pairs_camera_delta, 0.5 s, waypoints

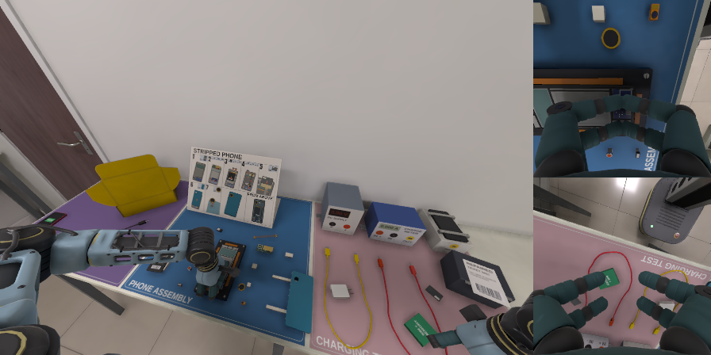R 390 367 365, 0 79 61, -100 4 -6, 35, tips 19 -26 110, 19 26 110, -19 26 111, -19 -26 110. L -165 344 581, 0 79 61, -24 59 -77, 0, tips 19 5 108, 19 -5 108, -19 -5 108, -19 6 108. Base. Camera 645, 0 -80 -61

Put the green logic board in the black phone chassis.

R: position x=+0 y=+0 z=+0 grip=-1 thumb thumb_x=+0 thumb_y=+0 thumb_z=+0 index index_x=+0 index_y=-1 index_z=+0 middle middle_x=+0 middle_y=+0 middle_z=+0 ring ring_x=+0 ring_y=+1 ring_z=+0 | L: position x=+23 y=-38 z=-5 rotation rx=+0.1 ry=+0.0 rz=+0.0 grip=+31 thumb thumb_x=+0 thumb_y=+19 thumb_z=+1 index index_x=+0 index_y=-18 index_z=+1 middle middle_x=+0 middle_y=-19 middle_z=+1 ring ring_x=+0 ring_y=+18 ring_z=+1 | base forward=+0 left=+0 turn_left=+0.0
